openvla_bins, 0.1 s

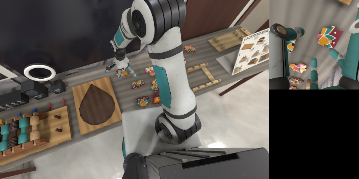R -88 -131 877, 0 46 89, 22 -87 45, 76, tips 0 -46 147, 112 -36 130, 27 37 146, -27 37 146, -112 -37 129. Base. Camera 844, 0 -43 -90

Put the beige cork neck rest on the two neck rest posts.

144 118 134 128 123 118 124 128 128 128 128 128 128 128 128 128 128 128 128 128 128 128 128 128 128
